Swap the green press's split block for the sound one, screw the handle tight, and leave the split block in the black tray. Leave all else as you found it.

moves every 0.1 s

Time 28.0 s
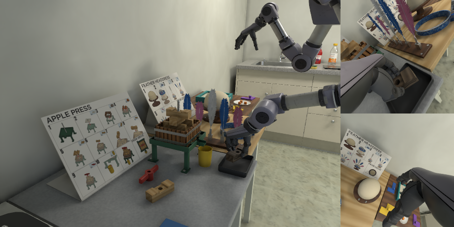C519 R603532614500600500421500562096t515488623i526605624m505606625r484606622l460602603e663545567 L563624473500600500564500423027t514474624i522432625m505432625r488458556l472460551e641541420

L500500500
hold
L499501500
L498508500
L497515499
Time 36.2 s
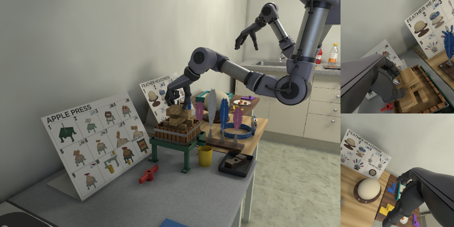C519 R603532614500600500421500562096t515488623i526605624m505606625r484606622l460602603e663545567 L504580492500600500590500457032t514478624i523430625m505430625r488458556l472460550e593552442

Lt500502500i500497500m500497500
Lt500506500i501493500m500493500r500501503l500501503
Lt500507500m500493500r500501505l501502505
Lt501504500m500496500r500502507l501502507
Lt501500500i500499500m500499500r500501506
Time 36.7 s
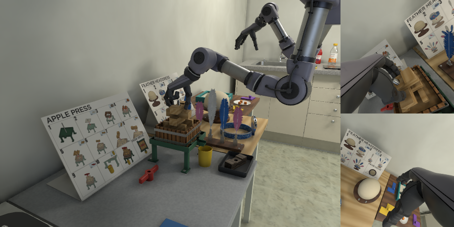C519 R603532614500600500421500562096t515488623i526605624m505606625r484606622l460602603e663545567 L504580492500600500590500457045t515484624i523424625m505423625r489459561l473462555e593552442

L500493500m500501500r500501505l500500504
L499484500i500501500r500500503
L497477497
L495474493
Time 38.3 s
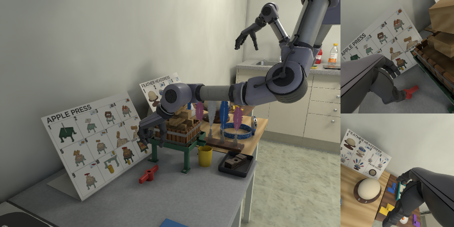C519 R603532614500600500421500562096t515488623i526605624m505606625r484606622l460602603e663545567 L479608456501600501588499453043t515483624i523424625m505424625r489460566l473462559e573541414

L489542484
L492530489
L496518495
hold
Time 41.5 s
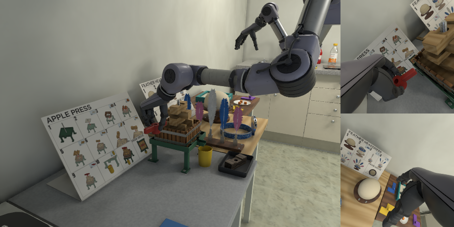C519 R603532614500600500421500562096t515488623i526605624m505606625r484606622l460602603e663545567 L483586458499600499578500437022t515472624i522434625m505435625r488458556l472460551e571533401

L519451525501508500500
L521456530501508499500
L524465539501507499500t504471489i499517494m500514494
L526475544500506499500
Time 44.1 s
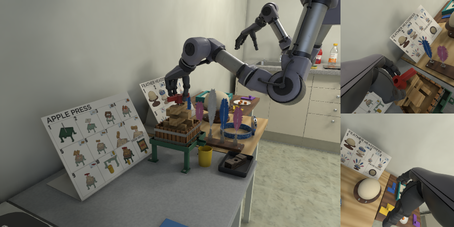C519 R603532614500600500421500562096t515488623i526605624m505606625r484606622l460602603e663545567 L504571492500600501565500424041t515481624i523425626m505424625r489459561l473462556e581548428

L500486500t500495500i500505500m500504500r500501505l500501504
L501483498m500504500
L504486492i499506499m500504500
L509493484500499500500t500496500i499506500m500504500
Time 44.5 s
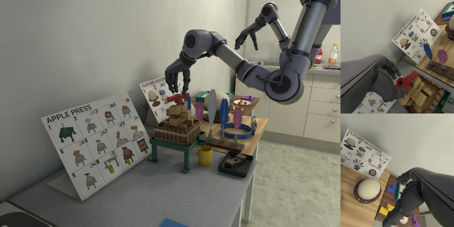C519 R603532614500600500421500562096t515488623i526605624m505606625r484606622l460602603e663545567 L504564491500600501565501424032t515477624i523430625m505428625r489460566l473463559e578547425

L513500479m500504500
L514506477t500497500i500504500m500504500
L511510482t500497500i499505500m500504500
L506513489t500497500i499505500m500504500
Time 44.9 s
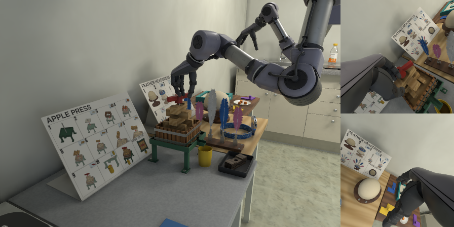C519 R603532614500600500421500562096t515488623i526605624m505606625r484606622l460602603e663545567 L510566481500600500566500425023t515473624i522436625m505433625r489460566l473463560e581542409

L496512495t500496500i500505500m500504500
L482508494t500496500i499505500m500504500
L469503497t499496500m500504500
L460501505t499496500m500504500
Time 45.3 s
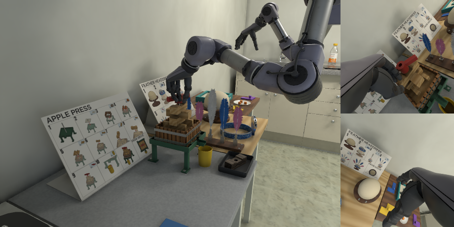C519 R603532614500600500421500562096t515488623i526605624m505606625r484606622l460602603e663545567 L503570479500600500566500425013t515469624i521442626m505440625r489460566l473463560e577539407

L461501524500499500500t500496500m500504501
L471500545t500496500
L495500556t500499500i500499500m500500499
L525500556t501494498i500503499m500502498r500500499l500499499
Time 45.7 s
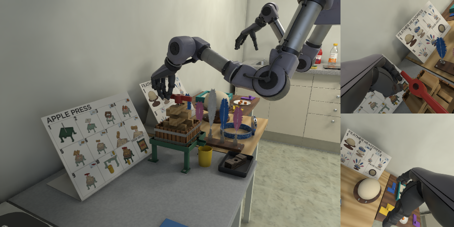C519 R603532614500600500421500562096t515488623i526605624m505606625r484606622l460602603e663546567 L491570495501600501566500425006t515465624i521444625m505443625r489460566l473463560e571546434

L549501536499500501500t501488496i500506498m500505497r500500497l500500497
L562501508t502483494i499508497m500508497
L554502475t502486494i499507497m500507497r500500497l500500498
L535502449t502491497i500506498m500504499r500500497l500500498
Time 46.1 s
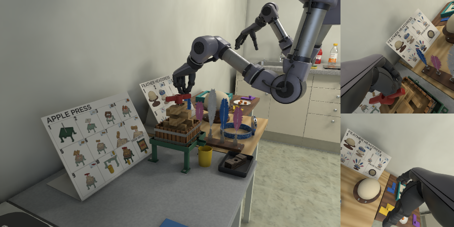C519 R603532615500600500421500562096t515488623i526605624m505606625r484606622l460602603e663545567 L514570500499600500566501425000t515455621i521447624m505448622r489460563l473463557e593552443

L504501441t502494498i500505498m500502500r500500497l500500498
L474500448t500508503i500498501m500496503r500500504l500500503
L452500468t500507503i500497501m500495503l500500504
L440500494m500494503
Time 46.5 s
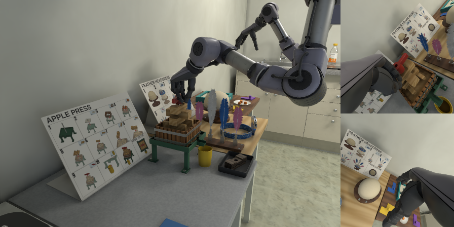C519 R603532614500600499421500562096t515488623i526605624m505606625r484606622l460602603e663545567 L506571479499600500566500425000t515460623i521445625m505446625r489460565l473463558e580541408

L447500525
L468500550m500496501
L498501560i500498500m500499499
L530500555m500501499
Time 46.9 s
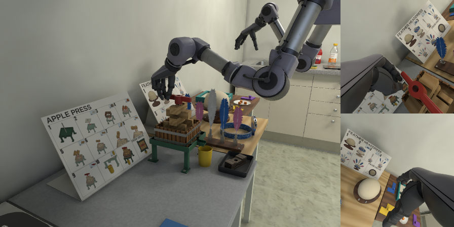C519 R603532614500600500421500562096t515488623i526605624m505606625r484606622l460602603e663546567 L492571497500600501566500425004t515463624i521444625m505441626r489460566l473463559e572547436

L551501531m500502499
L561501502
L552502471m500501500
L529502447
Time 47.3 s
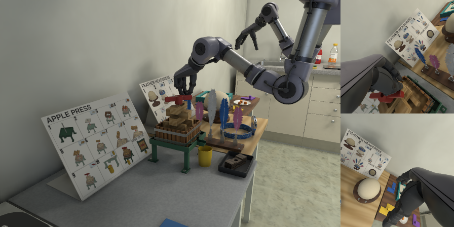C519 R603532615500600500421500562096t515488623i526605624m505606625r484606622l460602603e663545567 L514571500499600500566501425003t515461624i521443625m505443625r489460566l473463559e594553442

L499500441t500502500
L471500448t500502500
L449500470t500501500
L440500500
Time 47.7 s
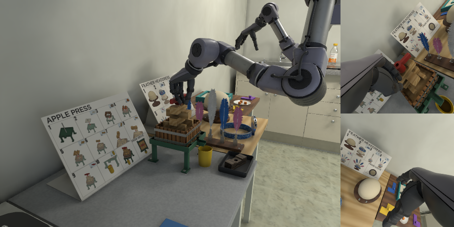C519 R603532614500600499421500562096t515488623i526605624m505606625r484606622l460602603e663545567 L505572479500600500566500425004t515463624i521443625m505444625r489460566l473463559e580541408

L450500530
L471500553t500499500
L502500560
L533501553
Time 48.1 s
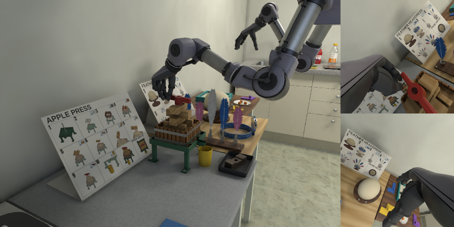C519 R603532614500600500421500562096t515488623i526605624m505606625r484606622l460602603e663546567 L492571498500600501566500425004t515463624i521444625m505444625r489460566l473463559e573547438

L552501527i500499501
L561501497
L548502467t501501500
L523502446
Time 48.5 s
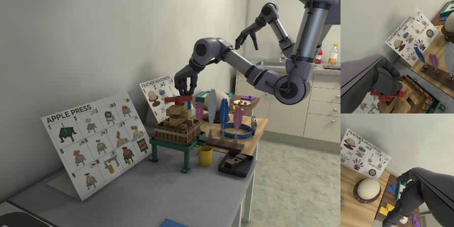C519 R603532614500600500421500562096t515488623i526605624m505606625r484606622l460602603e663545567 L515572498499600500566501425003t515461624i521443626m505444625r489460566l473463559e594553441

L498500446
L480500459t500502501
L477500475i500501499
L487499490t499500500
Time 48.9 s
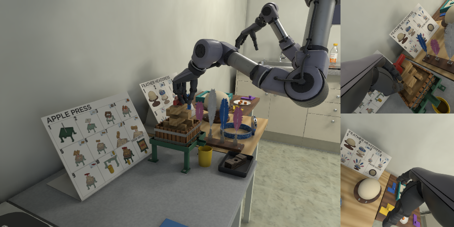C519 R603532614500600500421500562096t515488623i526605624m505606625r484606622l460602603e663545567 L510572480499600500566500425005t515464625i521443626m505444625r489460566l473463559e585543409

L497500498t500499500
hold
hold
hold
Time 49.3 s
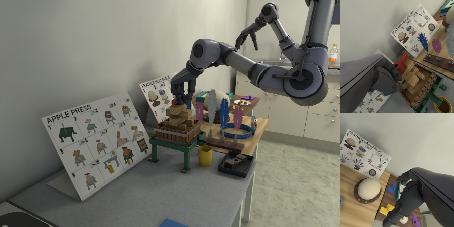C519 R603532614500600500421500562096t515488623i526605624m505606625r484606622l460602603e663545567 L509572480500600500566500425003t515463625i521444625m505444625r489460566l473463559e583542408

L483501498
L466501498
L454500513
L457500534m500498501
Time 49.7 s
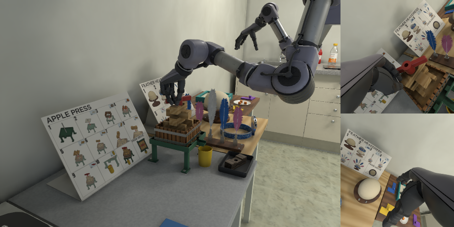C519 R603532614500600500421500562096t515488623i526605624m505606625r484606622l460602603e663545567 L497572481500600500566500425003t515463625i521444625m505445625r489460566l473463559e574541413

L480500554
L508500560i500498501
L538501547
L557500523m500501500
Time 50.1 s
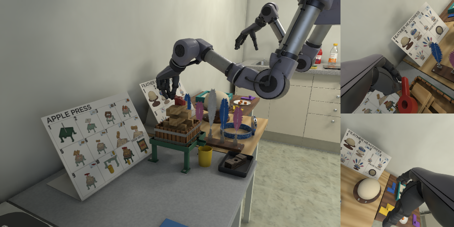C519 R603532614500600500421500562096t515488623i526605624m505606625r484606622l460602603e663546567 L498572503500600500566500425004t514463625i521443625m505443626r489460566l473463559e579549445

L559502489
L546502462
L518501445t500501500
L491501444i500501500
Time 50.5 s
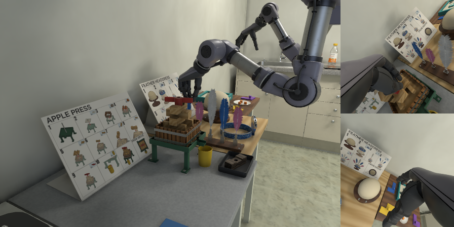C519 R603532614500600500421500562096t515488623i526605624m505606625r484606622l460602603e663545568 L516573491499600500566501425003t516462625i521443626m505444626r489460566l473463559e594551429

L469499459t499502500
L456500477t500501500m500500499
L455500499
L464500514m500498500
